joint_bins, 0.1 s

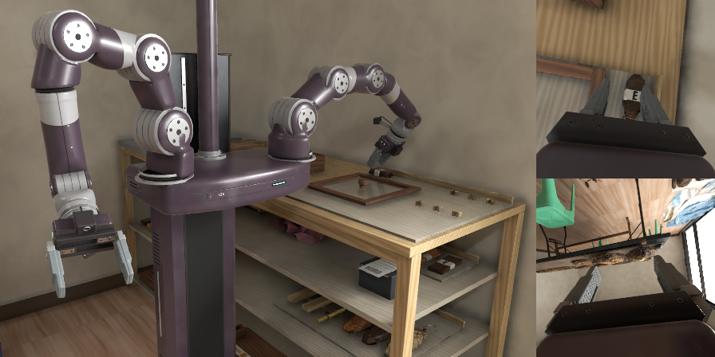R joints 79 16 49 119 -69 -62 -6, 294 -430 923, 86 -12 -50, 13 99 -2, 94. L joints 91 56 19 52 138 -60 113, -80 725 903, -58 2 -82, -1 100 2, 54. Torso joints 696. Base. Camera 1018 -647 1277, -76 60 -25, 62 79 1

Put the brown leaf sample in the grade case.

128 128 128 128 128 128 128 255 128 135 122 121 131 122 122 147 128 128 128 128
